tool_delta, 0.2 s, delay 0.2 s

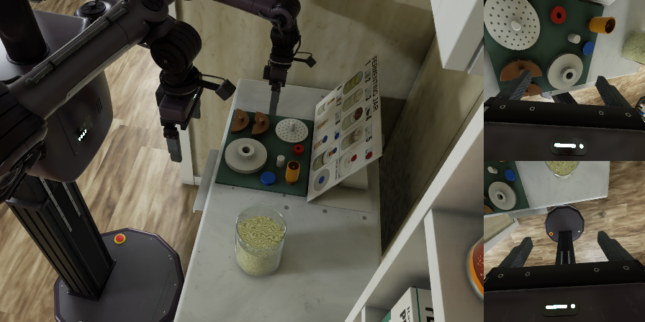R -97 649 583, 0 100 0, -24 0 -97, 110. L 119 926 954, -10 89 -44, -15 -45 -88, 110. Base. Camera 1095, 2 78 62, 100 -2 0

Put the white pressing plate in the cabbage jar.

R500500500 L533491486525495514500 B500500500
